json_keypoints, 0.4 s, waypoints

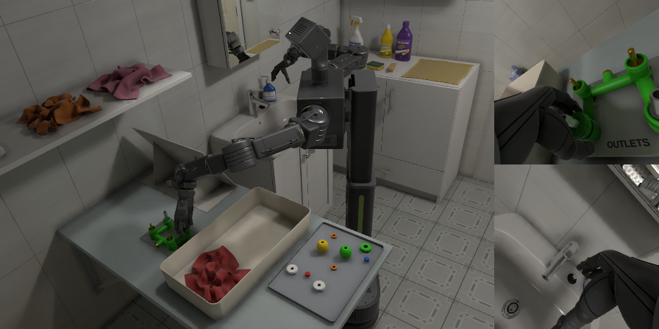R 274 -536 206, 0 0 -100, 90 -43 0, 81, tips 13 -10 103, 18 89 104, 3 90 105, -11 90 102, -24 88 86. L 531 423 51, 0 -3 -100, -4 -100 3, 41, tips 12 -13 105, 20 -67 106, 5 -67 106, -8 -34 55, -18 -33 50. Base. Camera -5 1449 1038, 21 -81 -55, -98 -18 -11
{"right": {"points": [273.7, -536.2, 326.2, 228.4, -514.3, 206.2, 319.0, -557.9, 206.2], "thumb": [12.6, -10.4, 103.3], "index": [17.7, 89.0, 104.3], "middle": [3.3, 89.6, 105.3], "ring": [-10.5, 89.9, 102.2], "little": [-23.7, 87.9, 85.8]}, "left": {"points": [530.9, 425.8, 171.3, 529.4, 392.1, 52.2, 532.0, 453.4, 50.6], "thumb": [12.3, -12.8, 104.7], "index": [20.2, -66.6, 105.6], "middle": [5.3, -66.9, 105.9], "ring": [-8.0, -33.9, 55.2], "little": [-17.6, -32.8, 49.8]}, "base": [0.0, 0.0, 0.000]}

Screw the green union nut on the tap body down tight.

{"right": {"points": [272.8, -537.1, 326.3, 227.7, -515.1, 206.3, 318.3, -558.7, 206.3], "thumb": [12.5, -10.3, 103.3]}, "left": {"points": [531.4, 425.1, 178.0, 538.1, 395.4, 58.0, 524.0, 455.0, 58.1], "thumb": [12.2, -12.9, 104.7], "index": [20.0, -66.8, 105.6], "middle": [5.3, -66.6, 105.8], "ring": [-8.0, -34.0, 54.8], "little": [-17.4, -33.0, 49.9]}, "base": [0.0, -0.1, 0.000]}
